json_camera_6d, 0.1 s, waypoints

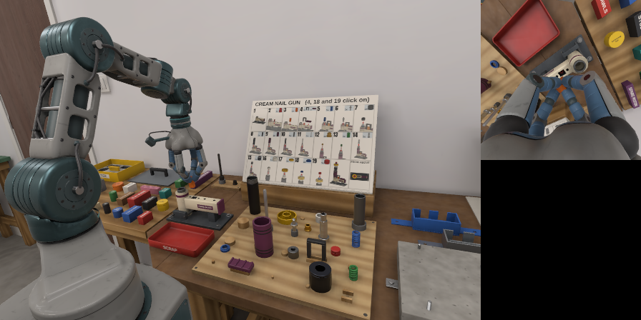R -157 51 871, 11 94 31, 28 -33 90, 7, tips 0 -12 157, 15 0 157, 0 15 157, -15 0 157. Base. Camera 446, -11 -94 -31
{"arm": {"position": [-0.157, 0.051, 0.871], "rotation": [-0.955, 0.010, 0.298, 0.278, -0.328, 0.903], "gripper": 0.007, "thumb": [0.000, -0.012, 0.157], "index": [0.015, 0.000, 0.157], "middle": [0.000, 0.015, 0.157], "ring": [-0.015, 0.000, 0.157]}, "base": [0.000, 0.000, 0.000]}

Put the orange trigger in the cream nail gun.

{"arm": {"position": [-0.155, 0.077, 0.881], "rotation": [-0.958, 0.014, 0.288, 0.267, -0.332, 0.904], "gripper": 0.000, "thumb": [0.000, -0.005, 0.153], "index": [0.005, 0.000, 0.151], "middle": [0.000, 0.004, 0.151], "ring": [-0.004, 0.000, 0.151]}, "base": [0.000, 0.000, 0.001]}
